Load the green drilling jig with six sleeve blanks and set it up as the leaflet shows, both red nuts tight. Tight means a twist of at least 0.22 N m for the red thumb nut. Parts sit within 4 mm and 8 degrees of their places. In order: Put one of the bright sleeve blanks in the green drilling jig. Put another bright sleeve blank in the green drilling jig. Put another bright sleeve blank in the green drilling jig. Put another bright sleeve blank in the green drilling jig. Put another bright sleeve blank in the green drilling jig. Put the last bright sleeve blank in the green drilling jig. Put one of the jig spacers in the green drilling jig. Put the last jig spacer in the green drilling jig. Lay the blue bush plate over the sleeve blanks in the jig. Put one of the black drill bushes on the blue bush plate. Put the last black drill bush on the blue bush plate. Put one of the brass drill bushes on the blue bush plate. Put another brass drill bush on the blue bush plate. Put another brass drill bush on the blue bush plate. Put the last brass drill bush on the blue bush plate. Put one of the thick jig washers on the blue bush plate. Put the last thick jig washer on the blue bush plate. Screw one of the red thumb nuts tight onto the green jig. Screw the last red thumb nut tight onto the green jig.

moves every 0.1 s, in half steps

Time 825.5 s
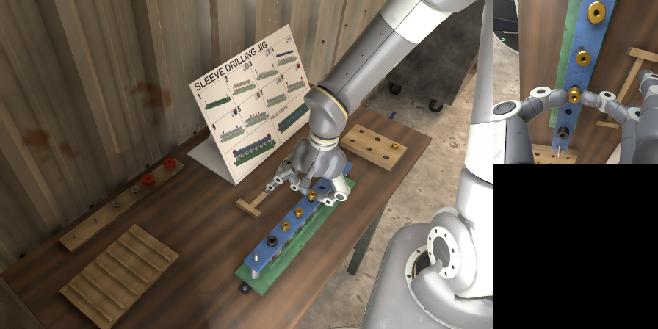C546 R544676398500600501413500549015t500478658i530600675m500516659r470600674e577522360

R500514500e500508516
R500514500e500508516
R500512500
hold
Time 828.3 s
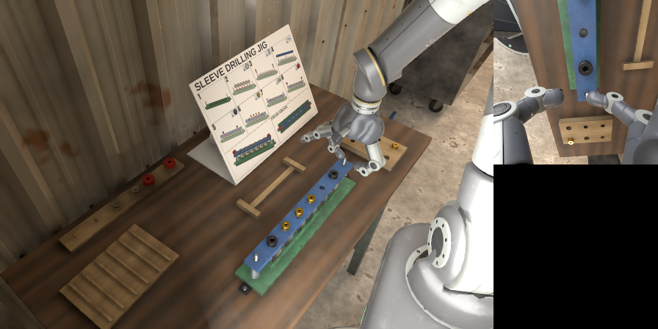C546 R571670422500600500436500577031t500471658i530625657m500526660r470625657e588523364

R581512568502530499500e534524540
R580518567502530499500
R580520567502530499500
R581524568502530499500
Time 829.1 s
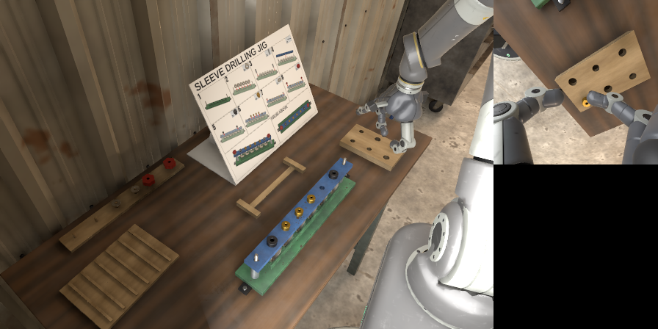C546 R607680453500600499478500597031t500471658i530625657m500526660r470625657e602539385

R560538550502524499500
R538540533502514499500
R519530516502506499500
hold
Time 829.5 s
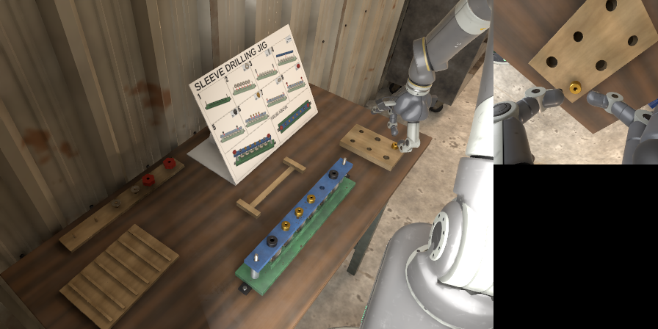C546 R616688461500600499490501600031t500471658i530625657m500526660r470625657e606549393

hold
R497498499
hold
hold
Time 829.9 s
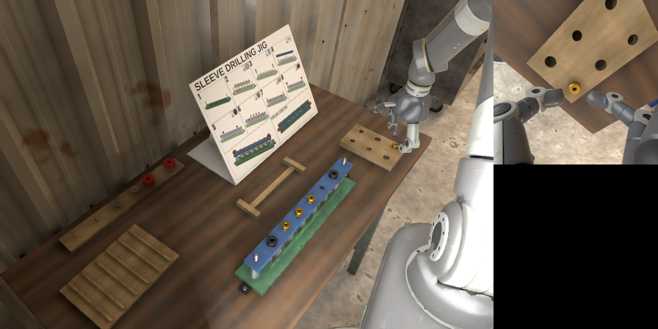C546 R616688461500600500490500600031t500471658i530625657m500526660r470625657e606549393

R500512500
R500522500
R498522501e509512507
R497518499
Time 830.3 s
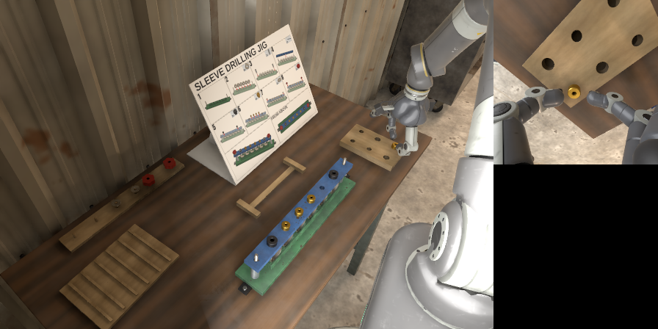C546 R616692462500600500490500599031t500471658i530625657m500526660r470625657e607551394

R501514497
R500512500
R500508500
hold
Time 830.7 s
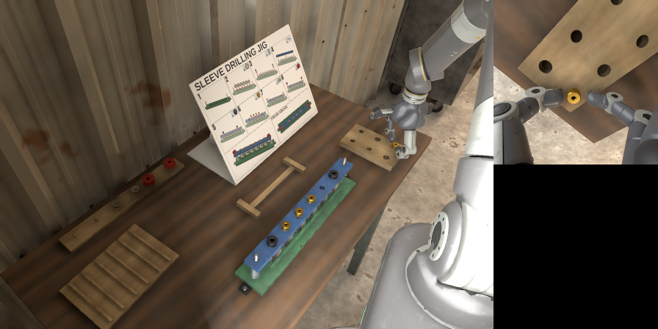C546 R616694462500600500490500599031t500471657i530625657m500526659r470625657e607552395

hold
Rt500505501m500496501
hold
Rt500505500
Rt500504500m500495500
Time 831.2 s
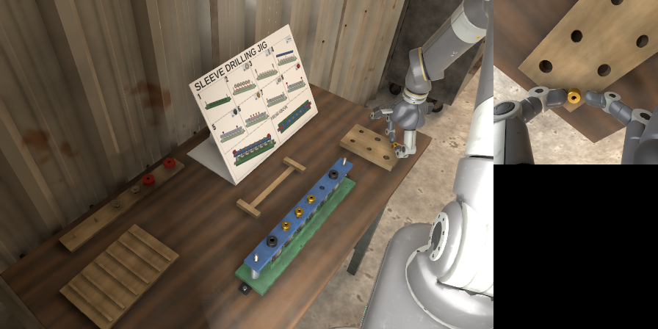C546 R616694462500600500490500599023t500476658i530625657m500523660r470625657e607552395

Rm500501500
Rt500503500m500501500
Rt500503500
Rt500503500
Rt500503500
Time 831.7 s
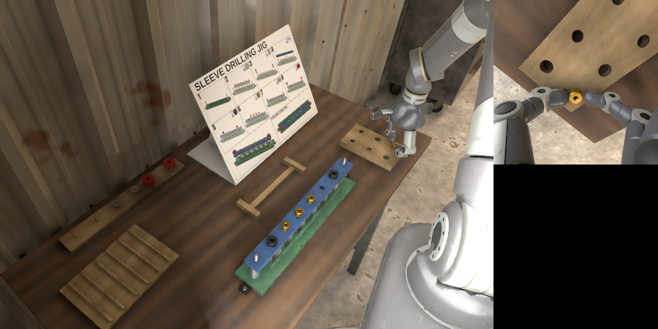C546 R616694461500600500490500600020t500479658i530625657m500522660r470625657e608552395

Rt500500499i500499501m500498499
Rt500501499i500493506m500495498r500496504
Rr500492507
R498496501i500493506m500496499r500491507
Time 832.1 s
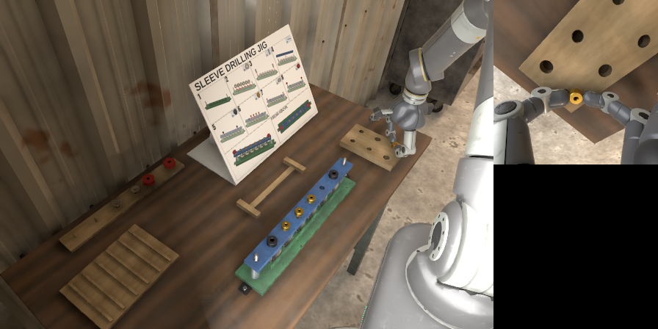C546 R616695461500600500490500600017t500479657i530620661m500520659r470621660e608552395

R500488500t500502499i500492506m500497499r500490507
R500478500i500492506r500493505
R499472498i500492506m500497499r500492505
R487466489500498500500t500502499i500492505r500492505
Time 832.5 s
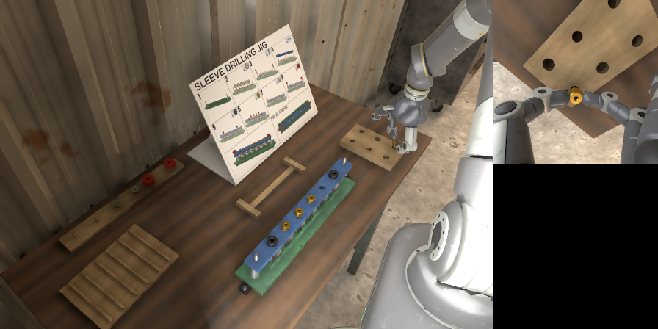C546 R616690461500600500490500599016t500480657i530612667m500519659r470611668e607550394

R467458473500492500500i500492505m500496499r500492505
R448454456500486500500r500492504
R437458445500482500500i500494503r500494503
R429466440500480500500t500503500r500495502
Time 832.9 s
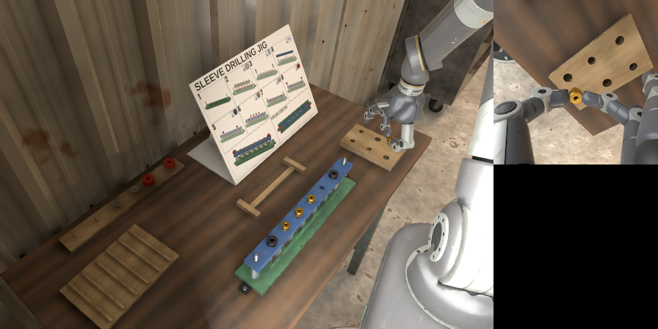C546 R606681452500600501480499598015t500480657i530604672m500519659r470601673e602539385

R427470437498480501500i500496502r500496502
R427472437497480499500t500503499i500496502
R425474438497480499500
R425476438498480501500
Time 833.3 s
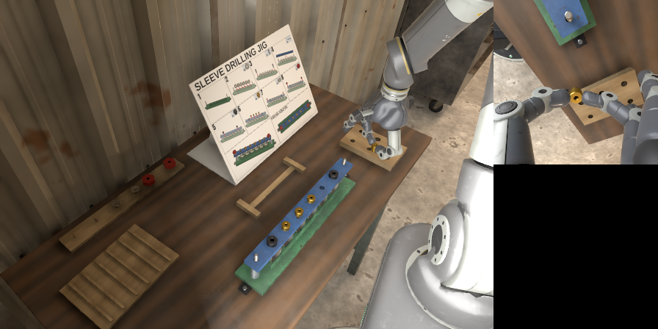C546 R589675438500600501465499594015t500480657i530599675m500519659r470597675e594530374

R425476438498480501500
R425478438498480501500
R424482439498480501500e478478460
R419488439498478501500e479482466
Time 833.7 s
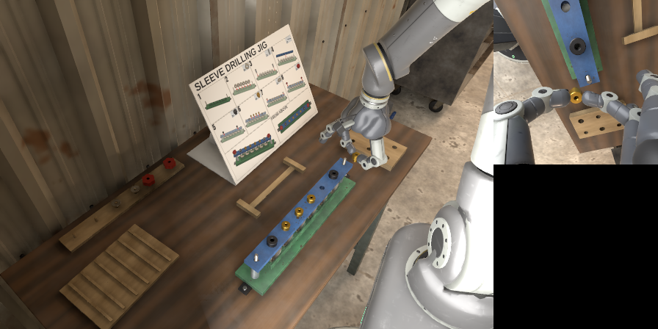C546 R572670423500600501451499587015t500480657i530598675m500519659r470597675e588523364

R420494441498478501500
R422500444500480500500
R428508450500482500500
R448518464498486501500
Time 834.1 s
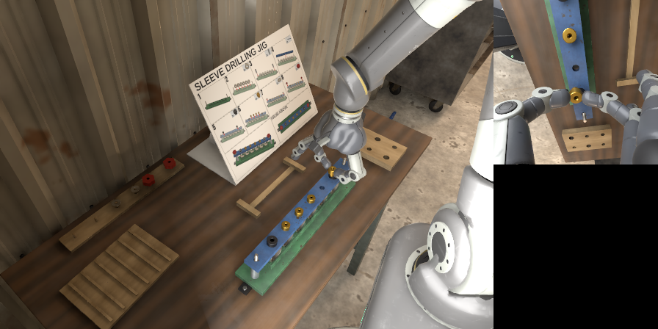C546 R555670411500600501438499578015t500480657i530598675m500519659r470597675e582521358

R473530481
R490528495498498501500
hold
hold
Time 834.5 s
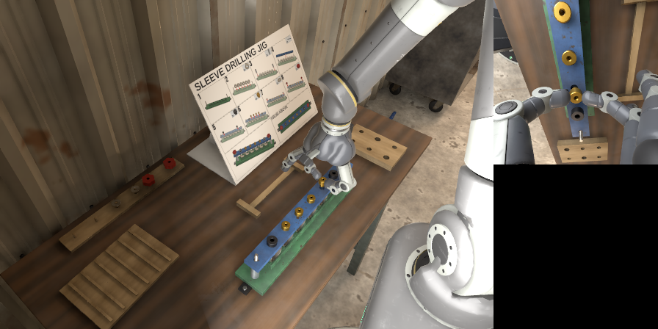C546 R552675408500600500435500576015t500480657i530598675m500519659r470597675e579523362

hold
R500500500
R502502499501500502500
R502504499505500504500
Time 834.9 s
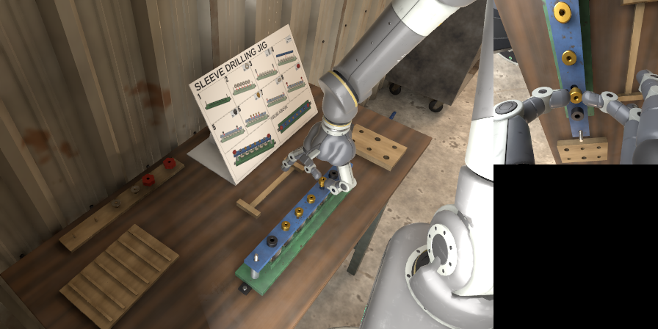C546 R552675408500600500435500576015t500480657i530598675m500519659r470597675e580522362

R502504499507500503500
R502504499504500502500
R502506499
R502510499
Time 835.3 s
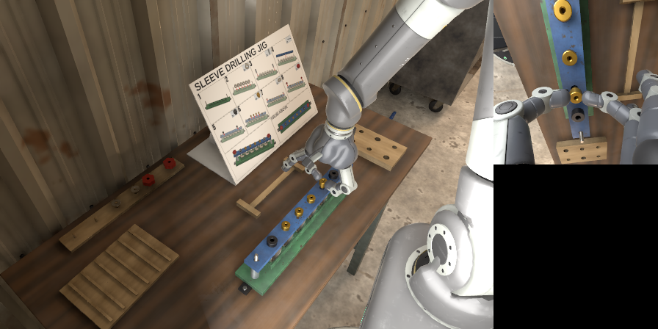C546 R552676408498600503435496576015t500480657i530598675m500519659r470597675e580522362

R499512498
R499514498
R500512500
R500506500
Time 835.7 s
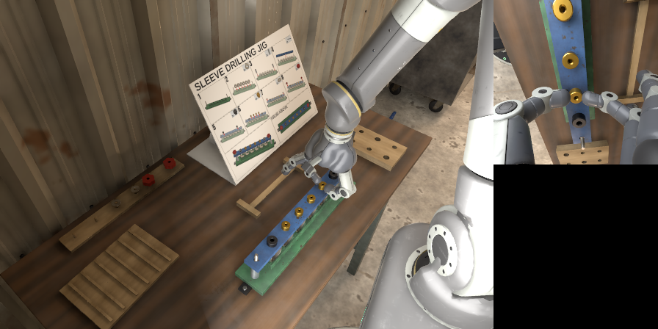C546 R552679408497600503435496576015t500480657i530598675m500519659r470597675e579524365

hold
hold
Rt500501500m500497499
Rt500499500m500499500
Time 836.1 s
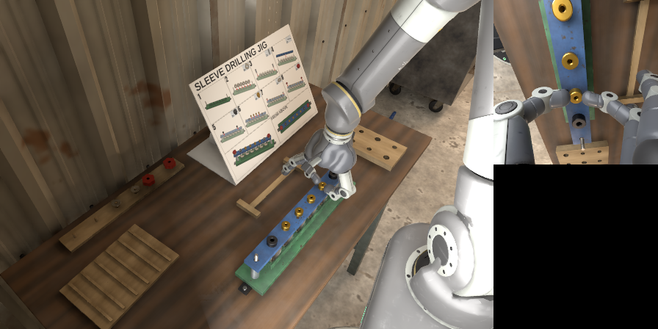C546 R552679408498600503435496576015t500480657i530598675m500519659r470597675e579524365

Rt500498500m500502500
Rt500497500m500503500
Rt500496500m500504500
Rt500493500i500508496m500507500r500508496
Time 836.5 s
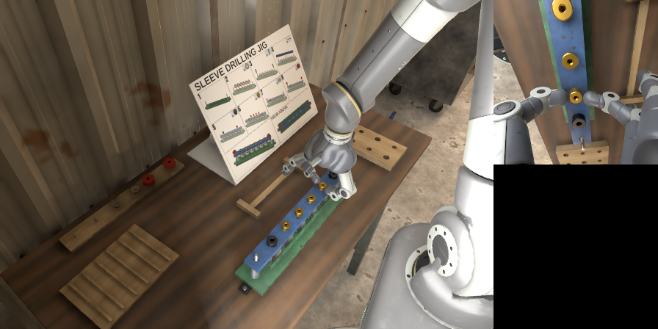C546 R552679408498600503435496576019t500478658i530598675m500521659r470597675e579524365

Ri500517490m500505500r500516491
Rt500495500i500518489r500519488
Ri500515489r500516489
Ri500512491r500513490
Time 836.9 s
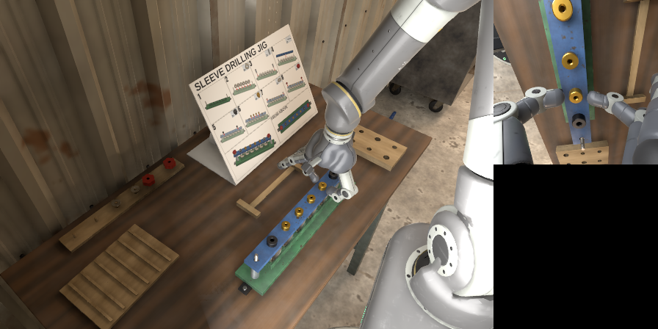C546 R552679408497600503435496576031t500472657i530615665m500526660r470615665e579524365

Ri500509493r500509493
Rr500506495
Ri500502498
Rm500501501
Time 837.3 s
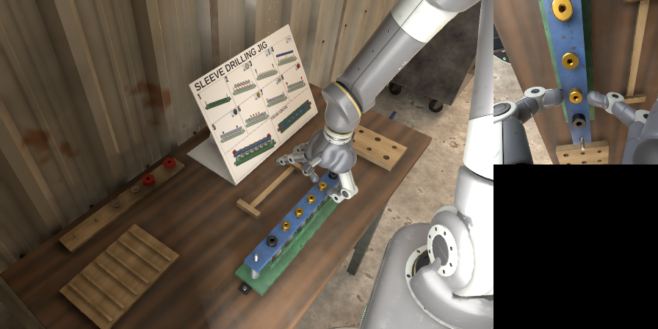C546 R552679408498600503435496576032t500471657i530624658m500526660r470624657e579524365

R498490501500498500500
R493472500500496500500
R473464498500490500500
R442472497500478500500
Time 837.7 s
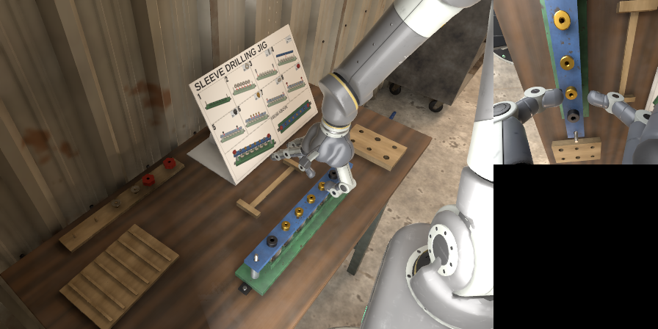C546 R548673407497600503430496571033t500471657i530624657m500527660r470624657e580522361

R417484498500470500500
R408496499499466498500
R406500498499464498500
R406504498500464500500e471522534
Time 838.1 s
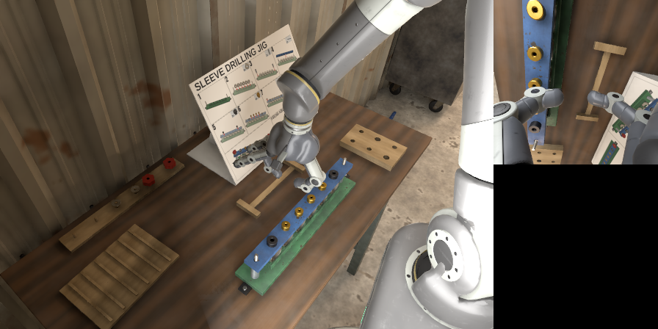C546 R527672406498600502414497550033t500471657i530624657m500527660r470624657e573524363

R407506500500464500500
R407508500500464500500
R405510501500464500500
R404510499500464500500
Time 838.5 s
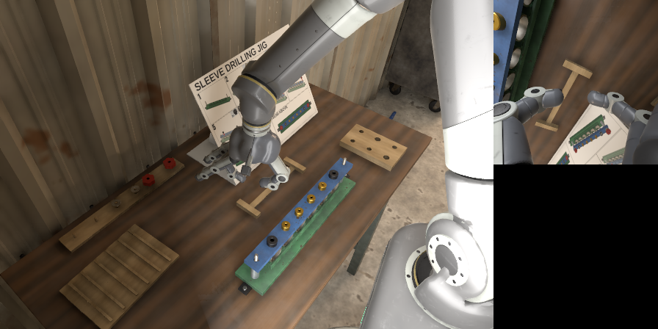C546 R506674406498600501403498524033t500471657i530624657m500527660r470624657e564530371

R407508500500464500500
R407508500500464500500
R407508500501464502500
R406510498501464502500
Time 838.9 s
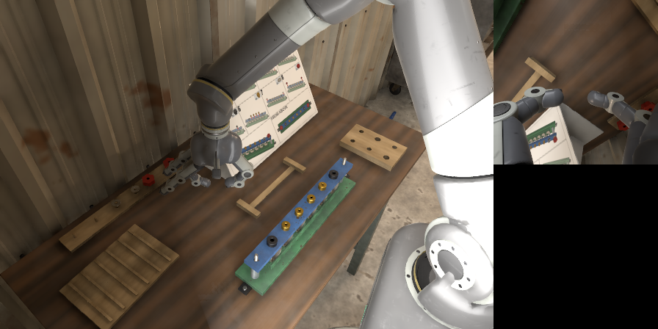C546 R485676406498600500400498496033t500471657i530624657m500527660r470624657e554538377

R406510498500464500500
R405510501500464500500
R407510500501464502500
R407508500501464502500
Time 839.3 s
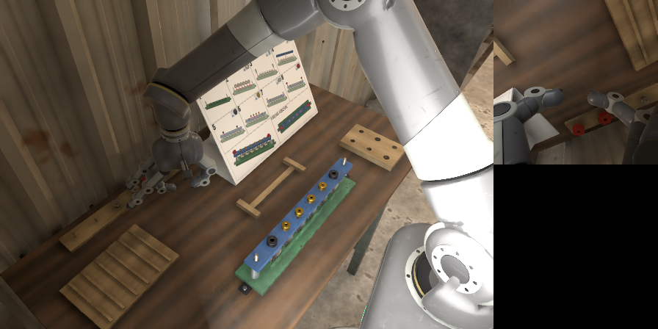C546 R464679405499600500405499468033t500471657i530624657m500527660r470624657e541549382

R407508500502464499500
R404510499502464499500
R404512499501464502500e445564505
R407514500501464502500e444568501
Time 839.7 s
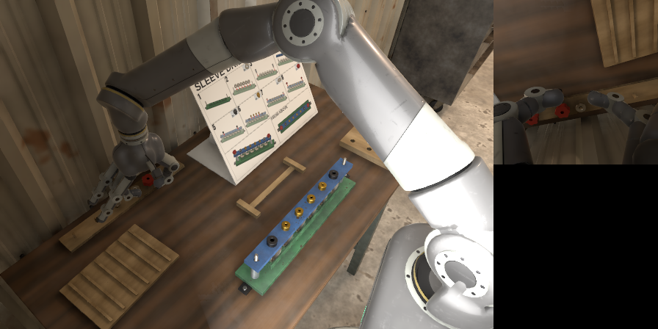C546 R442681405500600499418500442033t500471657i530624657m500527660r470624657e528562383

R409516501501464502500e439572492
R405520501501466502500e433580482
R419526502503472501500e438580479
R446532504503482501500
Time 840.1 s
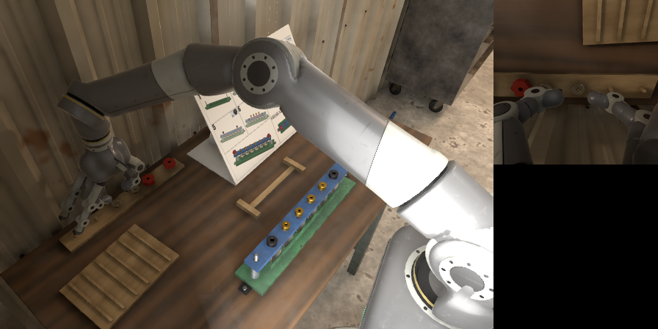C546 R424686404501600500435500424033t500471657i530624657m500527660r470624657e513581379

R473526505501490502500
R490512503
hold
hold
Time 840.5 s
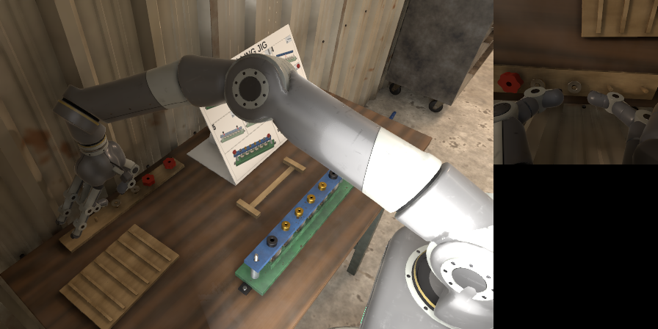C546 R421689405500600500437500423033t500471657i530624657m500527660r470624657e510586378

hold
R500510500
R500520500
R500522500
